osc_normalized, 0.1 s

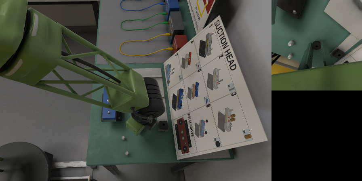R 818 -87 12, 0 0 -100, 85 53 0, 24. Base. Camera 726 -272 674, 16 45 -88, 95 -30 2

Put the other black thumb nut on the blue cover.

[-0.056, 0.035, 0.086, 0.000, 0.000, 0.210, 1.00, 0.000, 0.000, 0.000]
